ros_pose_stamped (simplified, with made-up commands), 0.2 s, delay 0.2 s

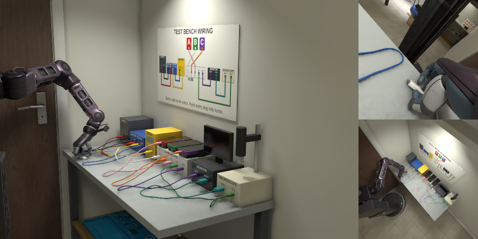R 217 -415 1, -7 -4 -100, -52 86 0, 8, tips 14 25 91, 15 54 92, 5 36 62, -8 34 56, -18 33 50. Base. Camera -1605 -379 523, 95 -25 -19, -25 -97 0
pose: {position: {x: 0.2165, y: -0.4148, z: 0.0011}, orientation: {x: 0.269, y: -0.962, z: 0.012, w: 0.039}}
gripper: {position: 0.0076}
thumb: {thumb_x: 0.0144, thumb_y: 0.0250, thumb_z: 0.0906}
index: {index_x: 0.0149, index_y: 0.0539, index_z: 0.0919}
middle: {middle_x: 0.0052, middle_y: 0.0365, middle_z: 0.0625}
ring: {ring_x: -0.0083, ring_y: 0.0340, ring_z: 0.0556}
little: {little_x: -0.0180, little_y: 0.0331, little_z: 0.0504}
base: {forward: 0.0000, left: 0.0000, turn_left: 0.000}

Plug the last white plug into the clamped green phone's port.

pose: {position: {x: 0.2160, y: -0.4135, z: -0.0046}, orientation: {x: 0.269, y: -0.962, z: 0.012, w: 0.039}}
gripper: {position: 0.0008}
thumb: {thumb_x: 0.0144, thumb_y: 0.0300, thumb_z: 0.0906}
index: {index_x: 0.0149, index_y: 0.0489, index_z: 0.0919}
middle: {middle_x: 0.0051, middle_y: 0.0364, middle_z: 0.0630}
ring: {ring_x: -0.0084, ring_y: 0.0340, ring_z: 0.0559}
little: {little_x: -0.0179, little_y: 0.0332, little_z: 0.0505}
base: {forward: -0.0001, left: -0.0001, turn_left: 0.000}
